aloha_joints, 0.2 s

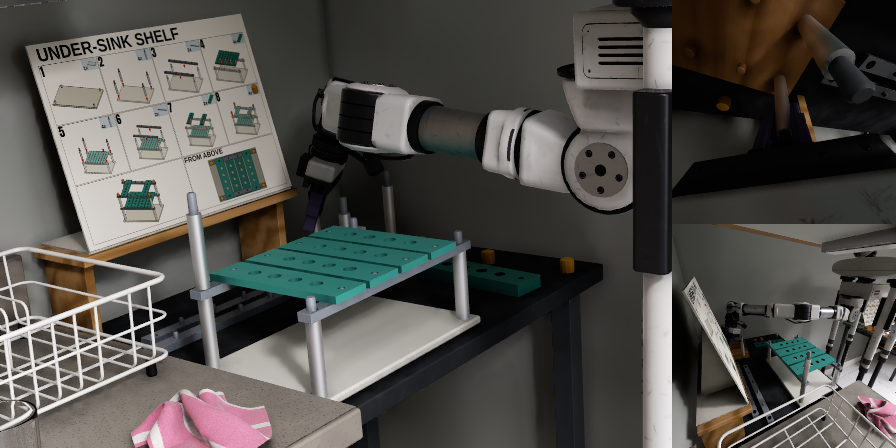R joints -5 96 101 54 98 81 99, 932 -215 942, 30 16 -94, -50 87 -1, 18. Torso joints 661. Base. Camera -320 1098 1406, 65 -72 -25, -75 -65 -9
[-0.080, 1.682, 1.757, 0.942, 1.715, 1.415, 1.734, 0.17, 0.661, 0.000, 0.000, 0.000]

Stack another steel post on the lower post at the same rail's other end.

[-0.097, 1.719, 1.740, 0.967, 1.696, 1.445, 1.736, 0.00, 0.662, 0.000, 0.000, 0.000]
